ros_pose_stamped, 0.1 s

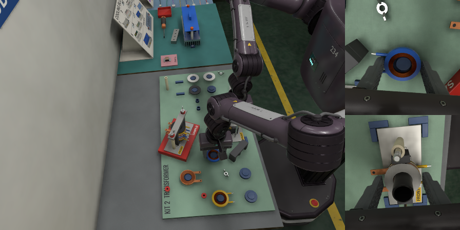R 386 2 843, 0 0 -100, -100 -1 0, 62. L 483 137 814, 0 0 -100, 100 1 0, 58. Base. Camera 587 587 1659, 4 -61 -79, -100 4 -9
right_pose: {position: {x: 0.3858, y: 0.0023, z: 0.8433}, orientation: {x: 0.710, y: -0.704, z: 0.001, w: 0.002}}
right_gripper: {position: 0.0615}
left_pose: {position: {x: 0.4827, y: 0.1367, z: 0.8143}, orientation: {x: 0.704, y: 0.710, z: -0.001, w: 0.001}}
left_gripper: {position: 0.0579}
base: {forward: 0.0000, left: 0.0000, turn_left: 0.000}

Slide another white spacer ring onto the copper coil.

right_pose: {position: {x: 0.3855, y: 0.0025, z: 0.8426}, orientation: {x: 0.710, y: -0.705, z: 0.001, w: 0.002}}
right_gripper: {position: 0.0725}
left_pose: {position: {x: 0.4826, y: 0.1367, z: 0.8143}, orientation: {x: 0.704, y: 0.711, z: 0.000, w: 0.001}}
left_gripper: {position: 0.0479}
